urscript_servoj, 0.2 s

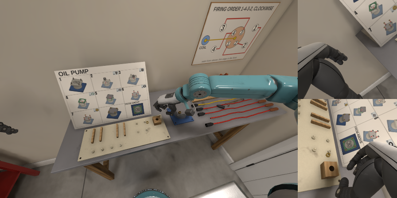R joints 97 62 -97 125 70 -48 23, 454 -171 75, 0 -1 -100, 67 74 -1, 11, tips 17 28 107, 18 66 108, 7 44 74. L joints 49 111 -44 134 77 -46 40, 398 410 151, 0 0 -100, -100 0 0, 96, tips 15 12 123, 21 -106 124, 4 -106 125. Torso joints 253. Base. Head -14 44. Camera 170 -20 480, 69 -18 -70, -25 -97 0
servoj([1.6949, 1.0740, -1.6973, 2.1887, 1.2136, -0.8455, 0.3932]) # right
rq_move(225) # right
set_thumb([0.017, 0.028, 0.107]) # right
set_index([0.018, 0.066, 0.108]) # right
set_middle([0.007, 0.044, 0.074]) # right
servoj([0.8522, 1.9437, -0.7628, 2.3329, 1.3371, -0.7959, 0.7028]) # left
rq_move(0) # left
set_thumb([0.015, 0.012, 0.123]) # left
set_index([0.021, -0.106, 0.124]) # left
set_middle([0.004, -0.106, 0.125]) # left
set_torso([0.253])
set_base([0.000, 0.000, 0.0000])
set_head([-0.2485, 0.7754])

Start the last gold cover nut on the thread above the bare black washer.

servoj([1.6693, 0.9518, -1.6939, 1.9942, 1.6157, -0.7961, -0.2776]) # right
rq_move(224) # right
set_index([0.017, 0.066, 0.108]) # right
set_middle([0.006, 0.044, 0.073]) # right
servoj([0.8514, 1.9425, -0.7635, 2.3320, 1.3365, -0.7956, 0.7026]) # left
